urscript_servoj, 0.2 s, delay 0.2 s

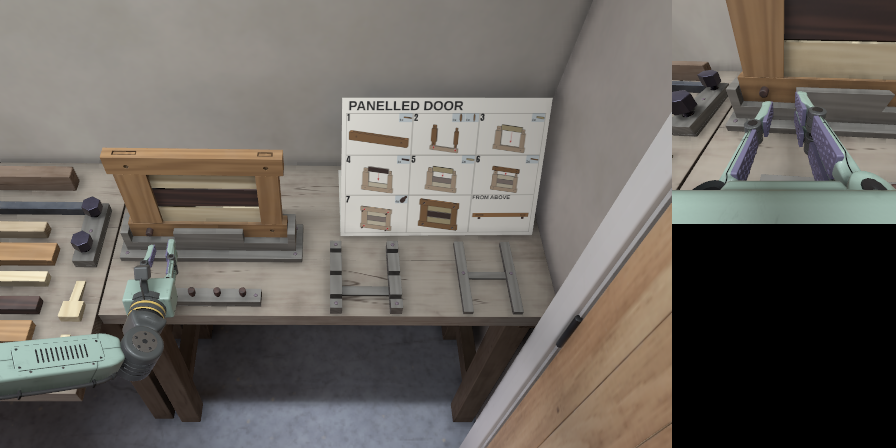R joints -53 108 118 131 4 -63 60, 812 -50 74, 96 -12 -24, -13 -99 0, 28. Torso joints 618. Base. Camera 105 -246 1078, 58 -13 -81, -18 -98 2
servoj([-0.9302, 1.8777, 2.0612, 2.2781, 0.0764, -1.1008, 1.0506])
rq_move(196)
set_torso([0.618])
set_base([0.000, 0.000, 0.0000])

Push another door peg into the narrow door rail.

servoj([-0.8626, 1.9595, 1.8609, 2.3028, -0.5199, -1.0847, 1.2870])
rq_move(188)
